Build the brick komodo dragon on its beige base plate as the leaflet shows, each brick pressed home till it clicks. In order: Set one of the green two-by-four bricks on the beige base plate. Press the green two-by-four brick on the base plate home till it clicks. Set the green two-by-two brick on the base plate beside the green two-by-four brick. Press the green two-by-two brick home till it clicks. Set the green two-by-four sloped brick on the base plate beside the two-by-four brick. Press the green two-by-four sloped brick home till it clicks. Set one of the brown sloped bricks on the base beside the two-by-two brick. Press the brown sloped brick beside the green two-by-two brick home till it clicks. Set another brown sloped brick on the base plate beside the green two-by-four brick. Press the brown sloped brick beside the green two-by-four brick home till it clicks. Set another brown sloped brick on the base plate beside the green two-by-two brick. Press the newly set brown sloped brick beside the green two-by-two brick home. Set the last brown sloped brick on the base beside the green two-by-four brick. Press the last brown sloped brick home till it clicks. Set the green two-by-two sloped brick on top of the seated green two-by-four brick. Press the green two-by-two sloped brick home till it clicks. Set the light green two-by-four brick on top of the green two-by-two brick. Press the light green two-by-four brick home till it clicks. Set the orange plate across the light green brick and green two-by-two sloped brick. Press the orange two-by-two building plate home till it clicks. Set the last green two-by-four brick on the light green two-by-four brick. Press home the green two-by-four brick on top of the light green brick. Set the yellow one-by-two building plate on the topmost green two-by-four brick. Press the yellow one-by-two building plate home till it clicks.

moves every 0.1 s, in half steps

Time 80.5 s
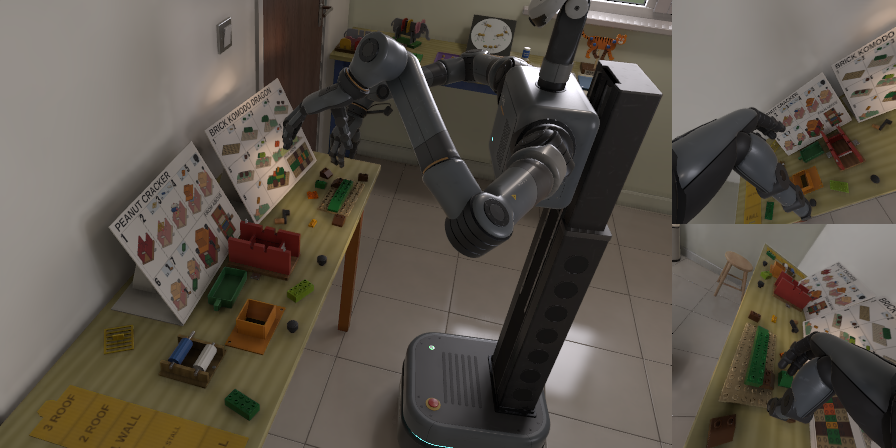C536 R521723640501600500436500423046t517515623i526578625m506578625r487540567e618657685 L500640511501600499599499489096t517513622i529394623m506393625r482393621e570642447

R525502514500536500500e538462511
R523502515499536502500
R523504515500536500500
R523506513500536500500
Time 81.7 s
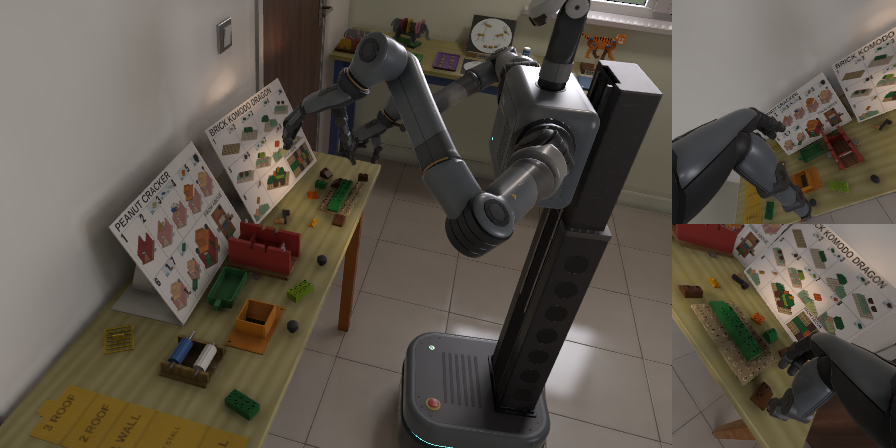C536 R536728649500600499400500495046t517515623i526578625m506578625r487540567e640657685 L500640511501600499599499489096t517513622i529394623m506393625r482393621e570642447

R507520504500524500500
R502516501500514500500
hold
hold
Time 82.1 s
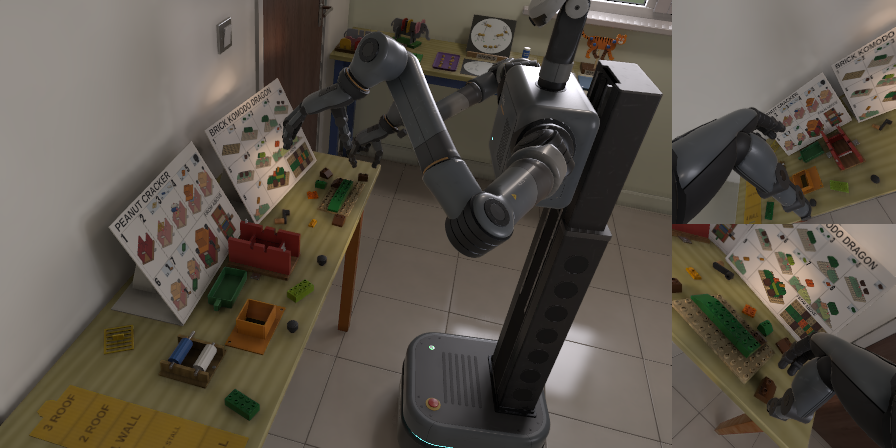C536 R537731649500600499400500507046t517515623i526578625m506578625r487540567e642664683 L500640511501600499599499489096t517513622i529394623m506393625r482393621e570642447

hold
R502512501500498500500
R501524502
R499532502502498501500
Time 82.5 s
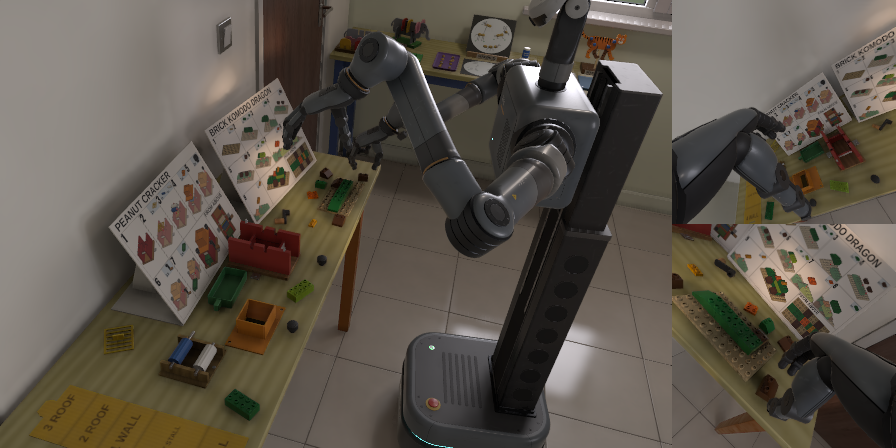C536 R537734650500600499400500507046t517515623i526578625m506578625r487540567e642665683 L500640511501600499599499489096t517513622i529394623m506393625r482393621e570642447

R500532500
R500528500
R501520498
R500512500
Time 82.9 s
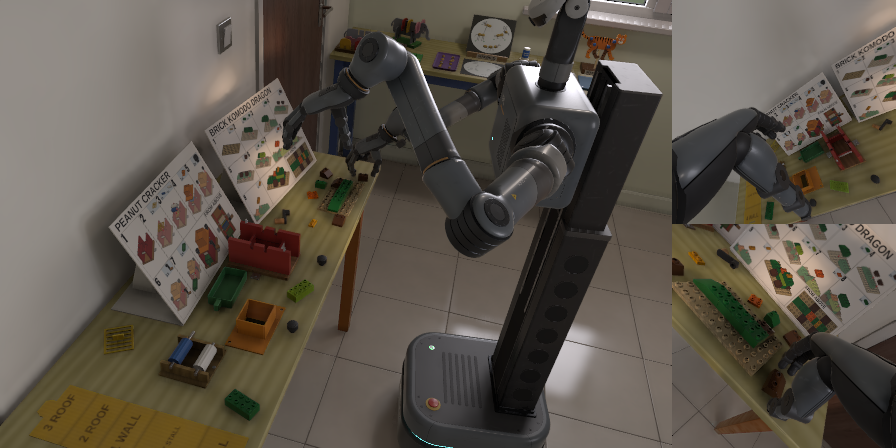C536 R537740649500600500400500506046t517515623i526578625m506578625r487540567e642669681 L500641511501600499599499489096t517513622i529394623m506393625r482393621e570642447

R500508500
hold
hold
Rt500503500i500497500m500497500
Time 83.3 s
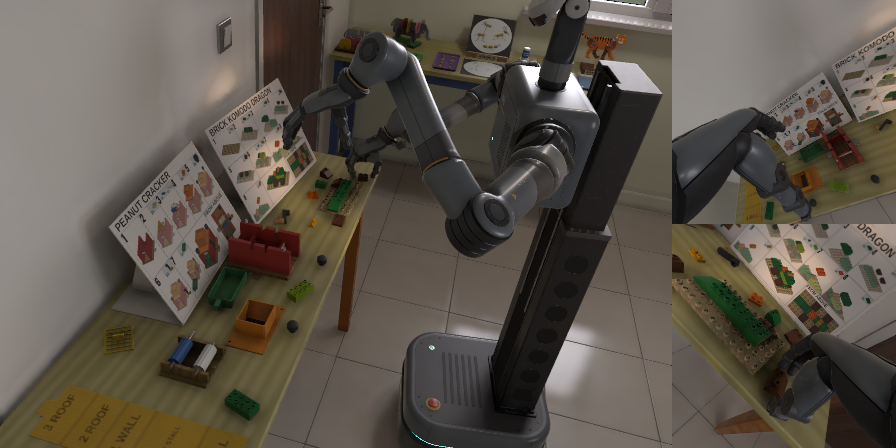C536 R537741649500600500400500506046t517515623i526578625m506578625r487540567e642670681 L500641511501600499599499489096t517513622i529394623m506393625r482393621e570642447

Rt500505500i500495500m500495500
Rt500505500i500495500m500495500
Rt500504500i500495500m500495500
Rt500504500i500495500m500495500
